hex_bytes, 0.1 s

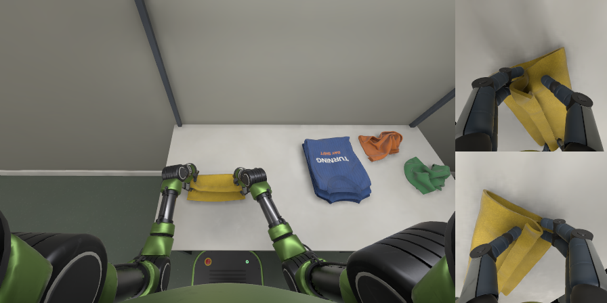R 68 904 359, 0 100 -3, 56 -3 -82, 30, tips 0 -25 145, 12 23 146, -12 22 146. L -183 903 380, -1 100 -4, 45 4 89, 28, tips 0 25 145, 12 -20 146, -12 -20 146. Base. Head 0 57. Camera 1740, 0 84 54, 100 0 0

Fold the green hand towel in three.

8018017FA7B17C782BC108008008008008008008008008008048037FC8557D47F7C71800800800800800800800800800800800800800800
